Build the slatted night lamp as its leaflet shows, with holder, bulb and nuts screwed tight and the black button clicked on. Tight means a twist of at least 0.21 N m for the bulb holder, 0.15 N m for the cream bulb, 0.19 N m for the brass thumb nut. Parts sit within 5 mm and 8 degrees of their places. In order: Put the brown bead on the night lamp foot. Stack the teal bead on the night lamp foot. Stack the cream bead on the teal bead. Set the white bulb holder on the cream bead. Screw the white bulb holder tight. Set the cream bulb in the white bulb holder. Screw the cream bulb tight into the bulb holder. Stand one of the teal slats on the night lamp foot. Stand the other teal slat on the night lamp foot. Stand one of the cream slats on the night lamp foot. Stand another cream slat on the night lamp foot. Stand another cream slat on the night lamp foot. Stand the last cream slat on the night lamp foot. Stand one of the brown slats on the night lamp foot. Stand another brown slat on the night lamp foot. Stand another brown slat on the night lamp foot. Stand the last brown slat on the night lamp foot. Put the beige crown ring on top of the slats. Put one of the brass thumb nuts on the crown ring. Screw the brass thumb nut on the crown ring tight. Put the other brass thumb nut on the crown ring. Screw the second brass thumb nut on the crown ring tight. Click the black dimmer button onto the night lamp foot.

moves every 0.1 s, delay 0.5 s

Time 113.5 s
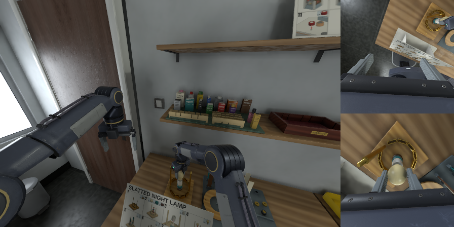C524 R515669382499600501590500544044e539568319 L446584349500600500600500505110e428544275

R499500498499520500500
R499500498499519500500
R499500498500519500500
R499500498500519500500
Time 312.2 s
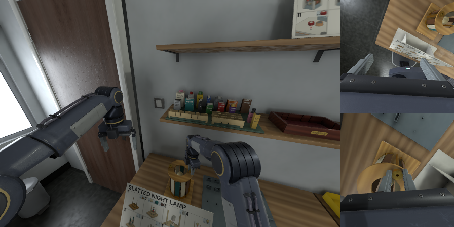C524 R530653377500600500521500402039e539557308 L446584349500600500600500505110e428544275

R500499499500460500500
R501499499499445500500
R501498499500442500500
R501498499500443500500
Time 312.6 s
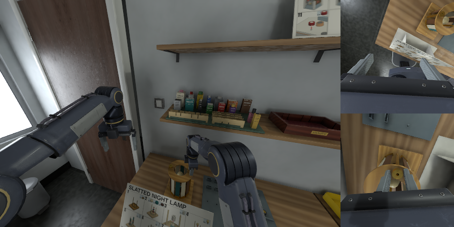C524 R531653377500600500492500400030e537557308 L446584349500600500600500505110e428544275

R500499499500444500500
R500500499500443500500
R500499499500445500500
R500499499500458500500
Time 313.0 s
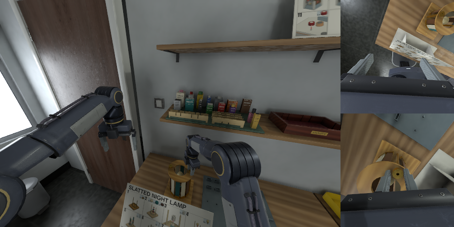C524 R530653377500600500549500413030e544557309 L446584349500600500600500505110e428544275

R500499499500472500500
R501499499500480500500
R500499499500481500500
R500500499500481500500
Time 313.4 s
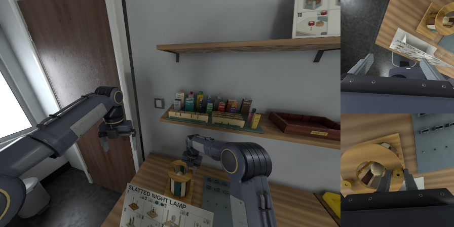C524 R531653377500600500597500476030e550558310 L446584349500600500600500505110e428544275

R500500499500479500500
R500499498500466500500
R500499498500452500500
R501500499500445500500
